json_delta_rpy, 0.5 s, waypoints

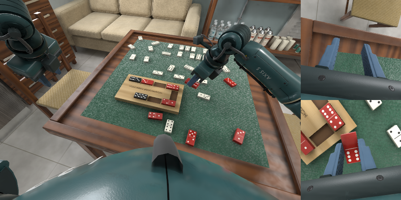R 521 -126 79, 24 26 -93, 80 -60 4, 26. L 405 344 165, 27 31 -91, 95 -23 20, 41. Base. Head 5 50. Camera 106 7 444, 64 6 -77, 9 -100 0

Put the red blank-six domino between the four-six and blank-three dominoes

{"right": {"position": {"x": 26.1, "y": 106.1, "z": -6.7}, "rotation": {"roll": -0.3, "pitch": -1.9, "yaw": 18.2}, "grip": 0.14}, "left": {"position": {"x": 0.0, "y": 0.1, "z": -0.1}}, "base": {"forward": -0.2, "left": 0.2, "turn_left": 0.0}, "head": {"pan": -0.1, "tilt": -0.2}}
